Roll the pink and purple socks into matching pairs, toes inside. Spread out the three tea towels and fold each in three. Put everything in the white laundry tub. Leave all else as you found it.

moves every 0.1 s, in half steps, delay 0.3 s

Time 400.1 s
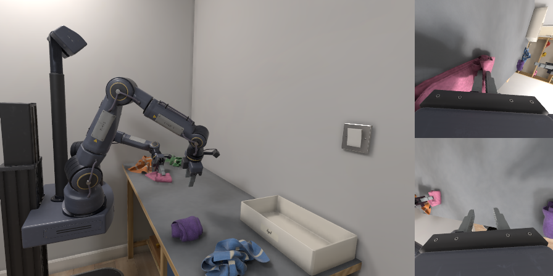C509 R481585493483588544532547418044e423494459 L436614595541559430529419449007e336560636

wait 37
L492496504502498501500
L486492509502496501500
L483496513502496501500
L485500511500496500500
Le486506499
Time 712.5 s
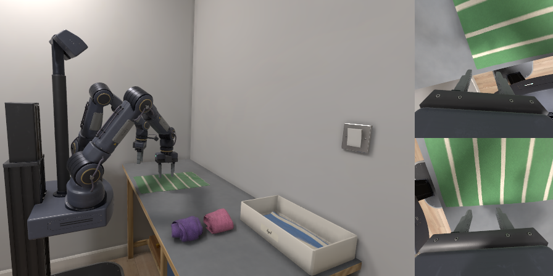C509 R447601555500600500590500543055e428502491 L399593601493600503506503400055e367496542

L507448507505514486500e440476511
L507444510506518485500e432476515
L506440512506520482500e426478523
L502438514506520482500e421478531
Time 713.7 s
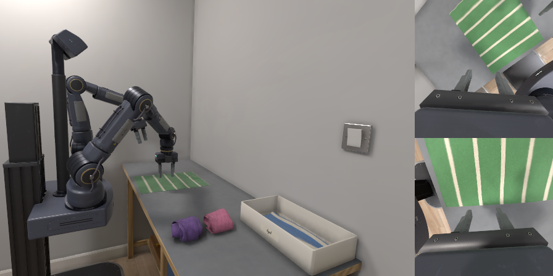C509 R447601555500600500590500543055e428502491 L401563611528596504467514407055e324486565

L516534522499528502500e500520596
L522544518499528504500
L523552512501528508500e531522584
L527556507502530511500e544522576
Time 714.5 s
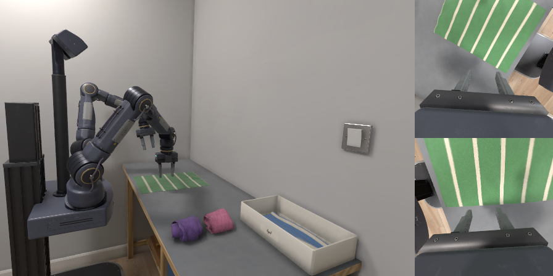C509 R447601555500600500590500543055e428502491 L410580620520598492430508429055e328494603

L520550492508524513500e561518522
L517544490509522511500e555514515
L514538491510520510500e549512511
L510530493507514507500e539510504
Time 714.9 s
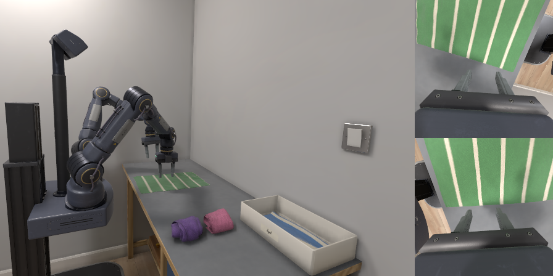C509 R447601555500600500590500543055e428502491 L415593618508599494416504445055e342499610

L506520495505510506500e530510502
L505512496504508505500e522506501
R498498499 L502506497
L500502497500502500500
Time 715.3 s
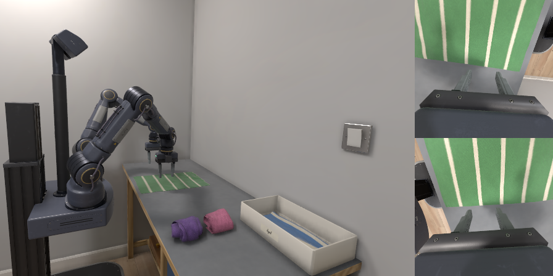C509 R447601555500600500590500543055e428502491 L418600617501600499410500456055e351501611

hold
hold
R498512499 L500510497
R501526498 L500524497
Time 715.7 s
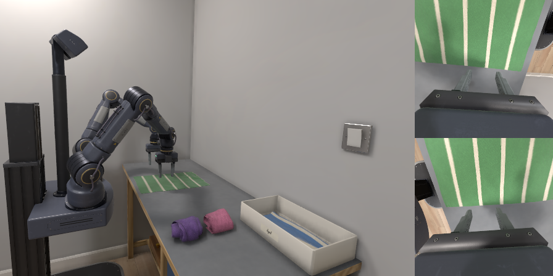C509 R447601555500600500590500543055e428502491 L418601617500600500409500458055e352501611

R501538498 L498538496
R501546498 L495546496
R500548500 L496548495
R500546500 L498544496
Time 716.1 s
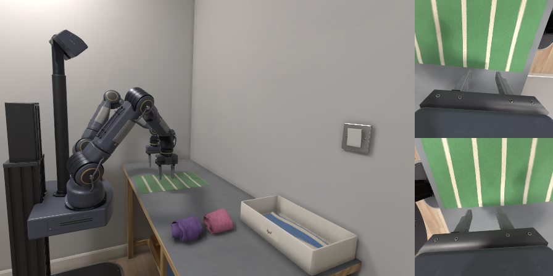C509 R447606555500600500590500543055e430503493 L419606617500600500409500458055e354503612

R500540497 L498540496
R500530497 L498530496501500498500
R498516499 L497516498
R500504500 L498504499
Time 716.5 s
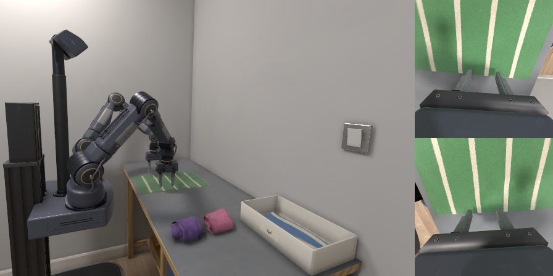C509 R447617555499600500591501543055e433507497 L418617616500600500409500458055e359506615

hold
hold
hold
R498500499 L498500499
R498504499 L498502499
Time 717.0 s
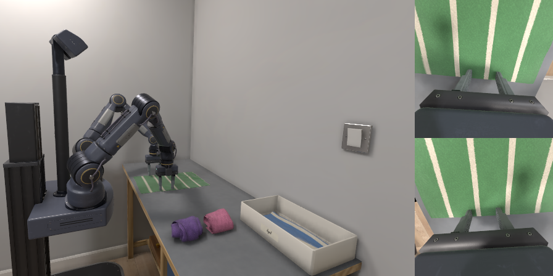C509 R447619556500600500590500543055e433508498 L418619616501600500409500458055e360507615

R500504497498502499500 L498504499
R500504497 L500504497
R500504497500500500500 L500502497
hold
hold
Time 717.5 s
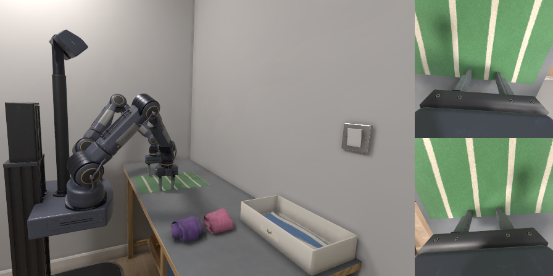C509 R447620556500600499591500542055e433508499 L418620616501600500409500458055e360507616

R498502499500500500490 L498502499500500500490
R498504499500500500490 L498502499500500500490
R500504497500500500490 L500504497500500500490
R500504497500500500490
R500504497500500500490
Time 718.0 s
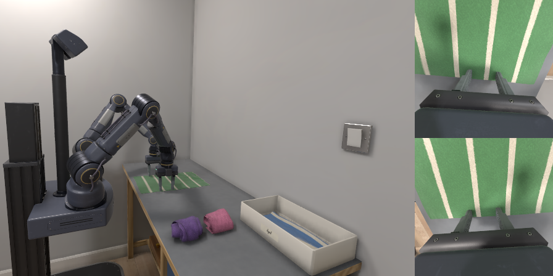C509 R447620556500600500591500542048e434509499 L418620616500600500409500458055e360507616

R500504497500500500490 L498504499500500500490
R500504497500500500490 L498504499500500500490
R498504496500500500490 L498504499500500500490
R498504496500500500490 L498504499500500500490
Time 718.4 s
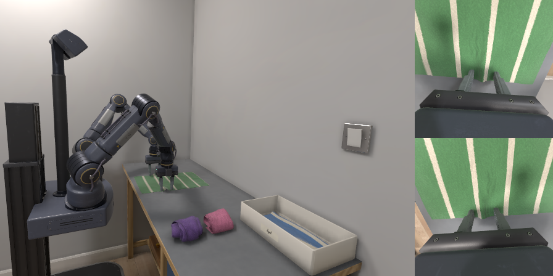C509 R447620556500600500591500542035e434509499 L418620616500600500409500458036e361507616

R500504497500502500490 L498504499500500500490
R498504499500502500490 L498504499500500500490
R498504499500500500490 L498504499500500500491
R498504499500500500490 L498504499500500500492
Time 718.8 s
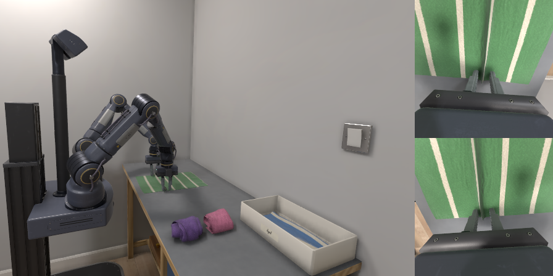C509 R447620555500600500591500542026e434508499 L418620616500600500409500458017e361507616

R500506497500500500490 L498504499500500500495
R500504497500500500492
R500504497500500500492
R500504497498500499492
